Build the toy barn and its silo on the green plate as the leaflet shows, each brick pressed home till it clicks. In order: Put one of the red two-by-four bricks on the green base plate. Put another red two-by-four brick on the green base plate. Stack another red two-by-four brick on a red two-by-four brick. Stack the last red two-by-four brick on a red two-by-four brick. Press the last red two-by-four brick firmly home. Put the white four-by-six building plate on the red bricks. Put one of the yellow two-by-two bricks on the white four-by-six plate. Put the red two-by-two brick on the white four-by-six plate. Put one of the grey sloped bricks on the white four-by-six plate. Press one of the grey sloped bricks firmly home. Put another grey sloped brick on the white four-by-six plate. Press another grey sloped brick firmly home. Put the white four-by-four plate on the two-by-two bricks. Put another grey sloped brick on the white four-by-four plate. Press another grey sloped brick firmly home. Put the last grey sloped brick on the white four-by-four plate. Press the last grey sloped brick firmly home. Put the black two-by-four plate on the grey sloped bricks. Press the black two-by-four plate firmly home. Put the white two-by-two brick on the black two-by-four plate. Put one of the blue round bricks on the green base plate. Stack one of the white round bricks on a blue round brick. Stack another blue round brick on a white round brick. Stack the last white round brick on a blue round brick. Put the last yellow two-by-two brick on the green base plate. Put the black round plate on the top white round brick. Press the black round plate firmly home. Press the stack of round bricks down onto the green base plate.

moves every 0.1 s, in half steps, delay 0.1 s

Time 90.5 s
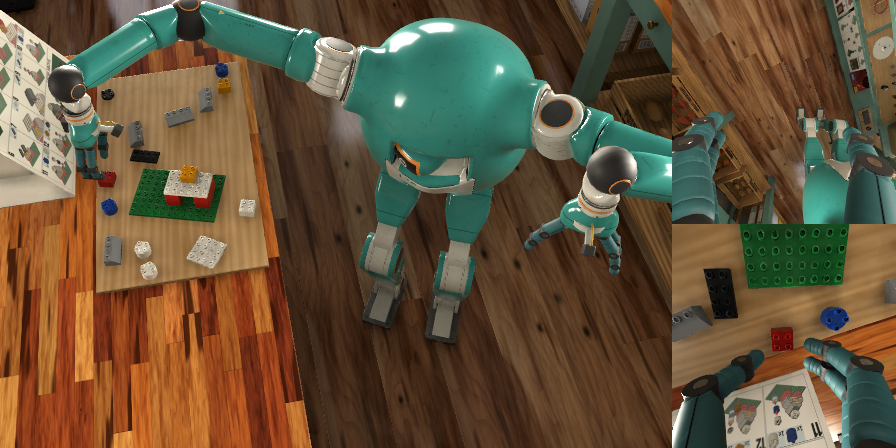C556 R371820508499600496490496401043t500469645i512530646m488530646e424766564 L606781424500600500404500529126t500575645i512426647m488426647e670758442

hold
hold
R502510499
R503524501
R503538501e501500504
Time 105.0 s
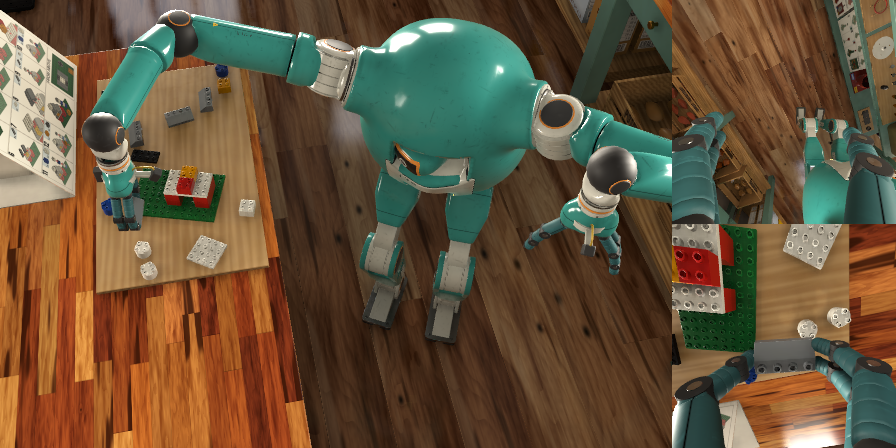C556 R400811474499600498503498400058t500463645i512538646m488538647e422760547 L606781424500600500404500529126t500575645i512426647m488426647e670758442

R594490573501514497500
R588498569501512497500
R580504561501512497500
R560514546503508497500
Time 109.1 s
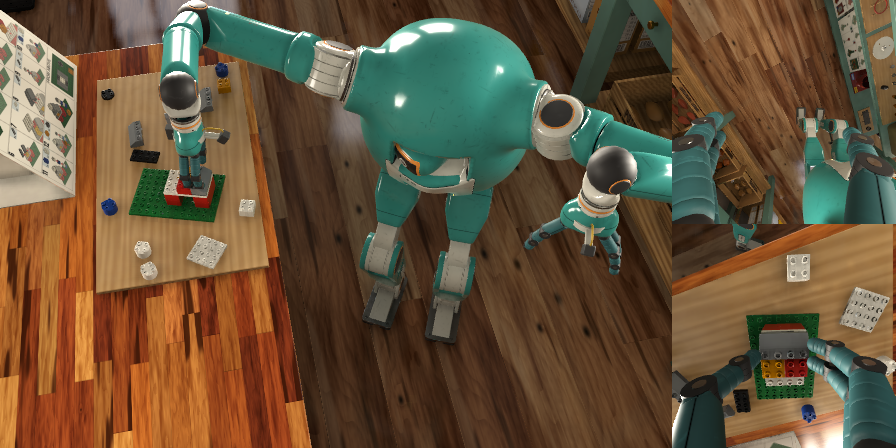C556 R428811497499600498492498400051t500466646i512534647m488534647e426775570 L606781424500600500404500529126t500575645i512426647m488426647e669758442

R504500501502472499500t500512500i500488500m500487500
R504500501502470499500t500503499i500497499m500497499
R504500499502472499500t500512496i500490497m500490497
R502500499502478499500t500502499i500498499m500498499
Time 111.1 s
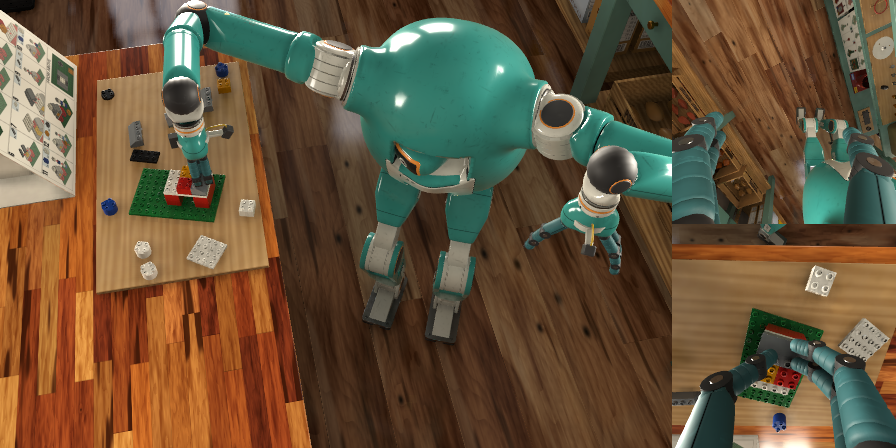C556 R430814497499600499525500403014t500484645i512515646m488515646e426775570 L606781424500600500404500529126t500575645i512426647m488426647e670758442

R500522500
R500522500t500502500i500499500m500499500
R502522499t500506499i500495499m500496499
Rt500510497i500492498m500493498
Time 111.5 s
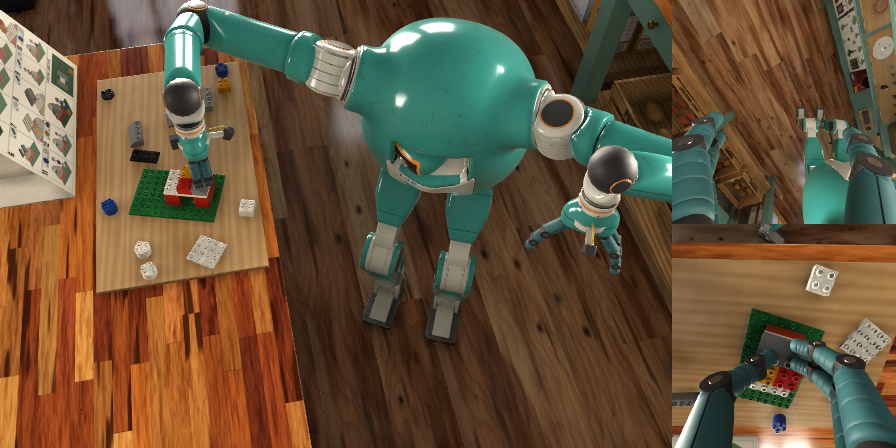C556 R430815497499600500525500403013t500484644i512515646m488514646e425775570 L606781424500600500404500529126t500575645i512426647m488426647e670758442

Rt500512496i500491497m500492498
R502520499t500506498i500496498m500496499
R501516504t500497502i500502501m500500502
Rt500495503i500503501
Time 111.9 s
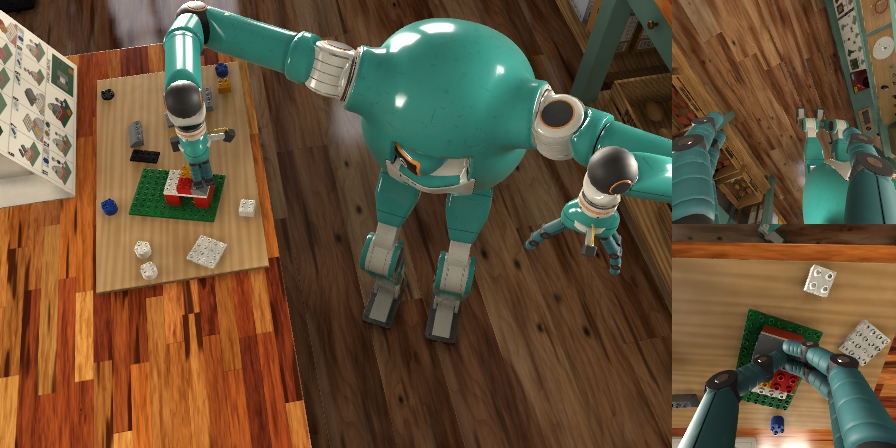C556 R430816496499600499525499403000t500495641i512507644m488508642e425775570 L606782424500600500404500529126t500575645i512426647m488426647e670758442

R500510506t500494503
R500506506i500502501m500504504
R500500506t500494503i500502501
R499494504t500494503m500505503
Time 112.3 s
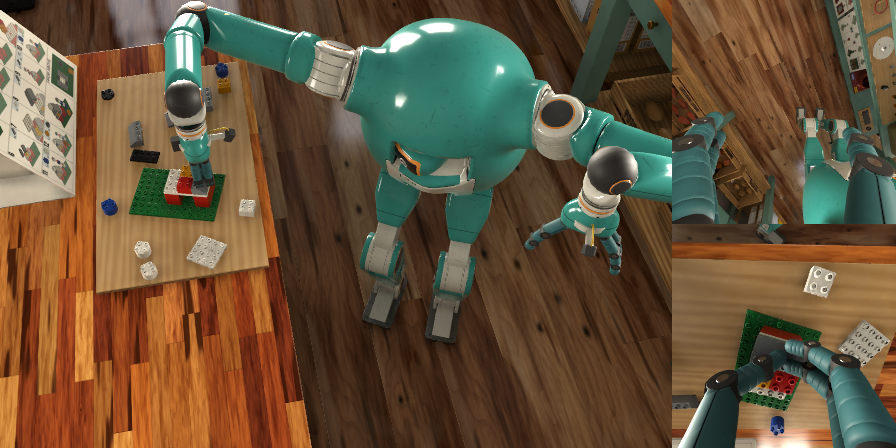C556 R430816496499600499525499403000t500494641i512509645m488507642e426775570 L606781424500600500404500529126t500575645i512426647m488426647e670758442

R499486503
R500480500
R499478511t500496501i500504501m500504501e504490505
R497482530t500484502i500516502m500516502e513492529
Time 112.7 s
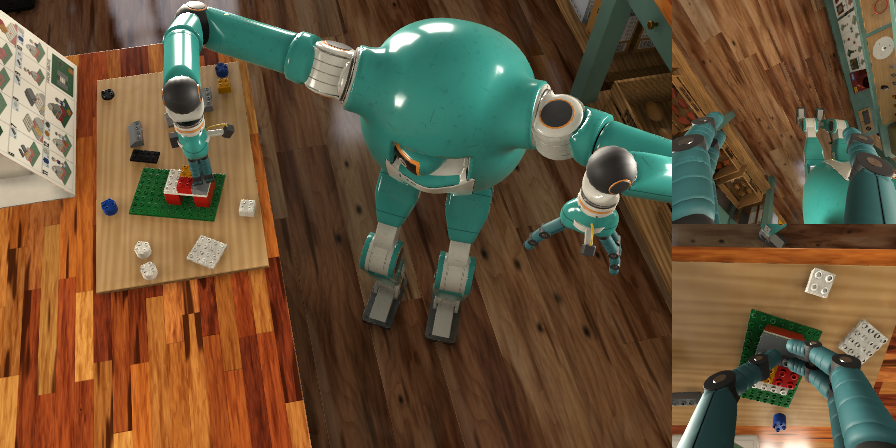C556 R430813497500600500525500403006t500488644i512511646m488511646e425775569 L606781424500600500404500529126t500575645i512426647m488426647e669758442

R493488559500502500500t500471502i500528502m500528502e529496558
R490492589t500470500i500528500m500528500e548498588
R486496611500504500500t500480499i500521499m500520499e572486610
R488500621500504500500e586490609
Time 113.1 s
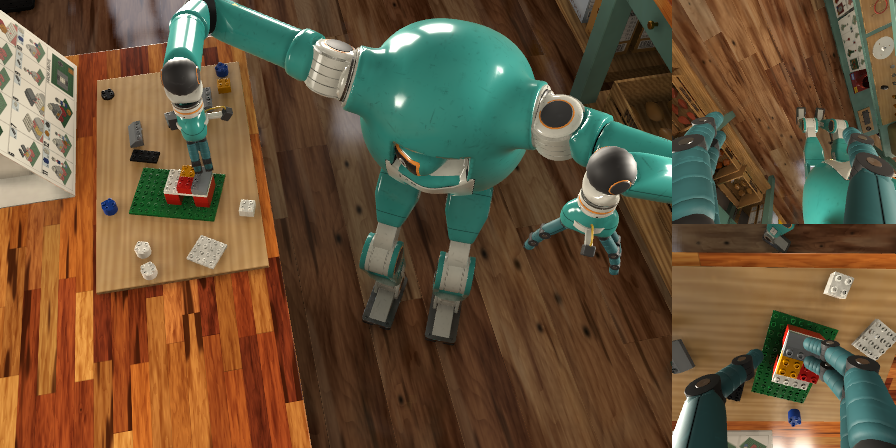C556 R429810509500600499524499403054t500463647i512534648m488534648e431774581 L606781424500600500404500529126t500575645i512426647m488426647e669758442

R488504623500504500500e594504599
R486506622500504500500e598504587
R486510622500504500500m500501500e601508575
R486514622500504500500
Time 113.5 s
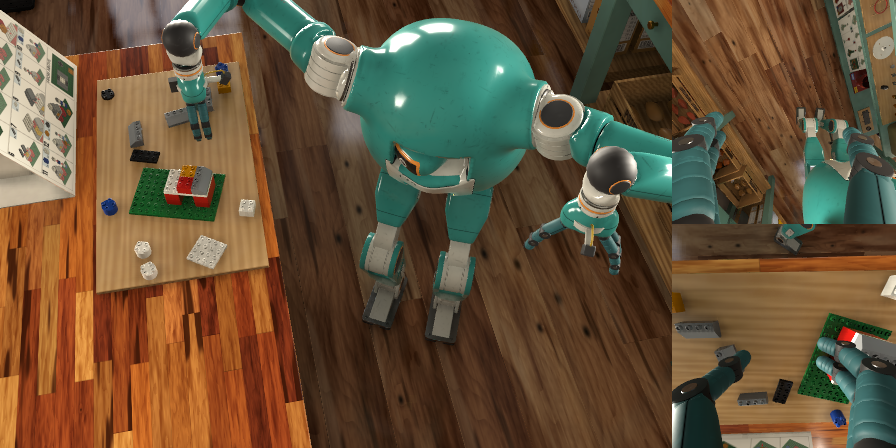C556 R426810535500600499521499402073t500454645i512545647m488544647e451773603 L606781424500600500404500529126t500575645i512426647m488426647e670758442

R488518617
R489522604500502500500e578510534
R491526586500504500500e569494527
R494528563e547496515
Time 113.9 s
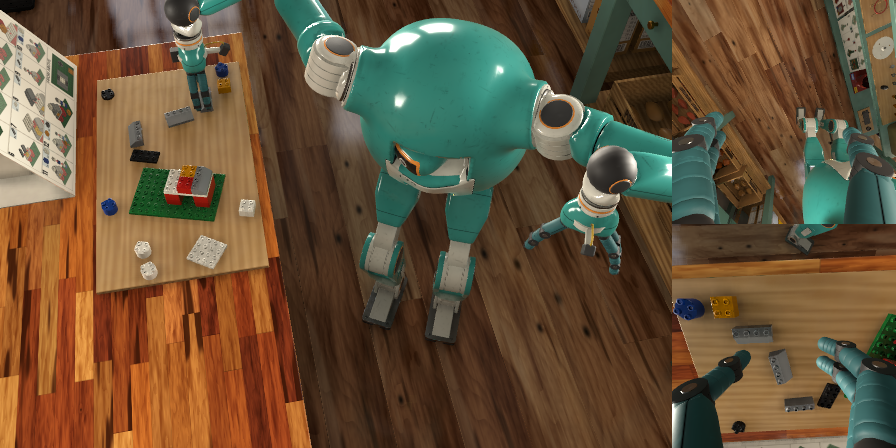C556 R423814559500600498519498402074t500454645i512545647m488545647e471778614 L606781424500600500404500529126t500575645i512426647m488426647e670758442

R497528537e525508507
R498526513e509512501
R499518503e505512503
R500510500
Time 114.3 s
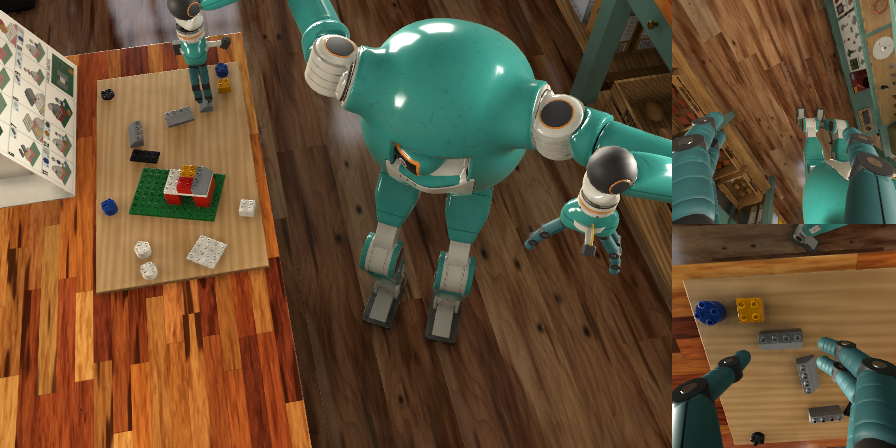C556 R422820569500600498518498402074t500454645i512545647m488545647e478779616 L606781424500600500404500529126t500575645i512426647m488426647e669758442

hold
hold
hold
hold
R500510500
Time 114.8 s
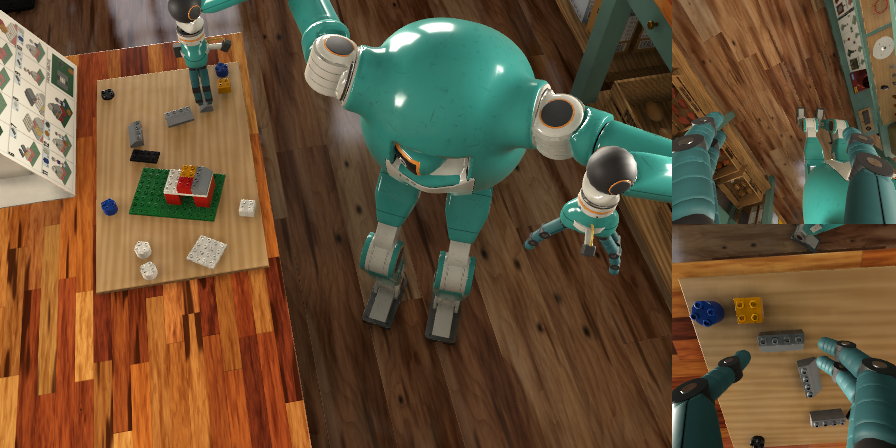C556 R422821569500600498518498402074t500454645i512545647m488545647e478779616 L606781424500600500404500529126t500575645i512426647m488426647e670758442

R501524502
R501536504
R499542504
R501536502
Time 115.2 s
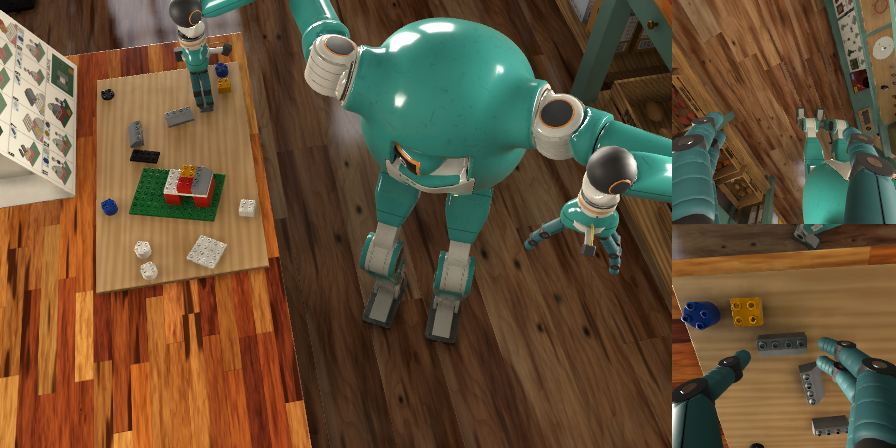C556 R422825569500600498518498402074t500454645i512545647m488545647e479782617 L606781424500600500404500529126t500575645i512426647m488426647e670758442

R500524500
R500514500
R500508500
hold
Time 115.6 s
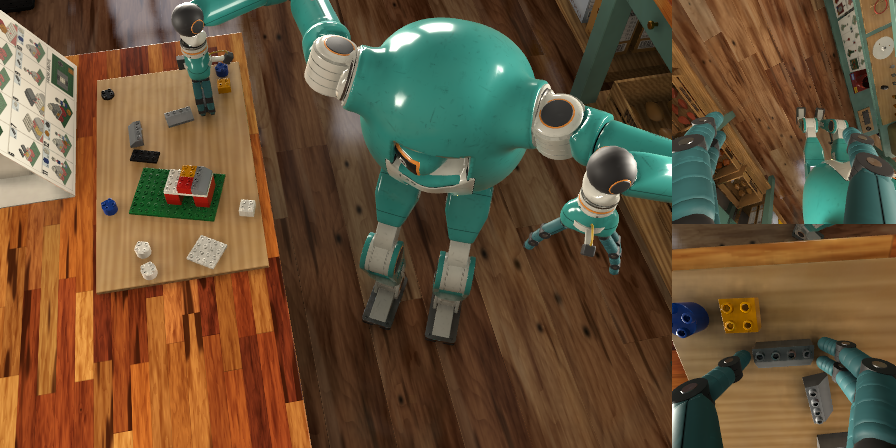C556 R422831569500600498518498402074t500454645i512545647m488545647e480785617 L606781424500600500404500529126t500575645i512426647m488426647e670758442

hold
Rt500504500i500496500m500496500
Rt500506500i500494500m500495500
Rt500508500i500494500m500494500
Rt500502500i500497500m500497500
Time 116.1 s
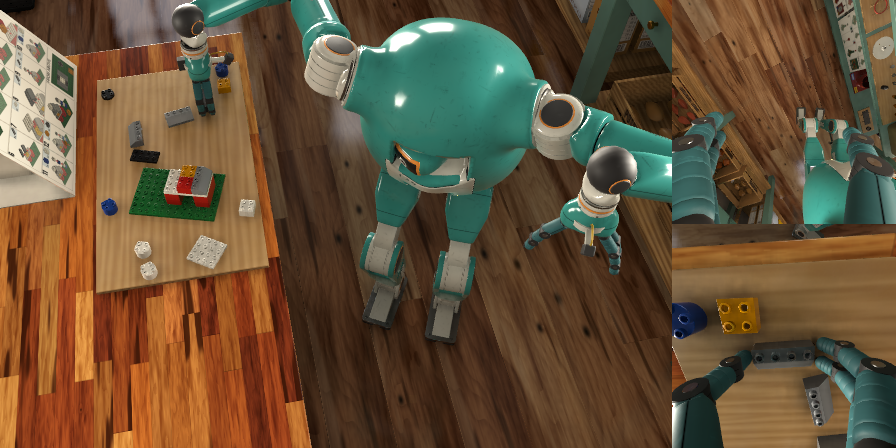C556 R422832569500600498518498402068t500457645i512542647m488542647e480785617 L606781424500600500404500529126t500575645i512426647m488426647e670758442

Rt500505500i500495500m500495500
Rt500501500i500499500m500499500
Rt500513498i500491499m500491499
Rt500524494i500483497m500482497
Rt500531491i500477495m500476495
Rt500529492i500477495
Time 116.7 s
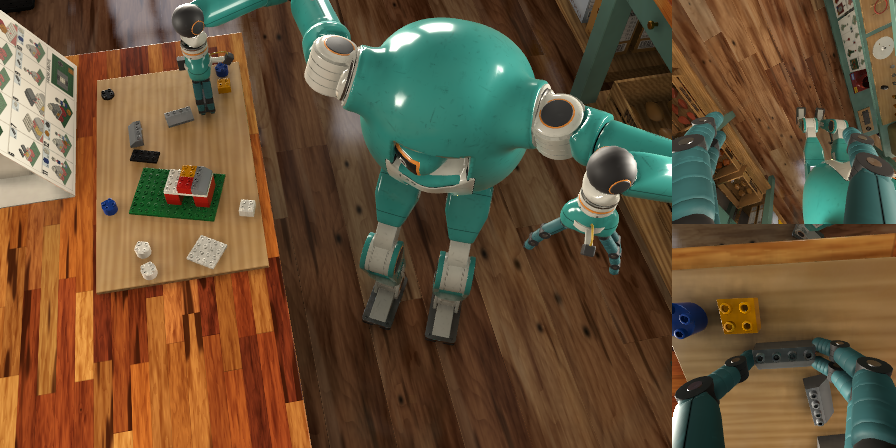C556 R422832569500600498518498402058t500463645i512538647m488538647e480785617 L606781424500600500404500529126t500575645i512426647m488426647e670758442

Ri500476495m500476495
Rt500527492i500477495m500477495
Rt500526493
Rt500525494i500479496m500479496
R500496500
R500490500t500524494
R500478500i500480496
R500470500
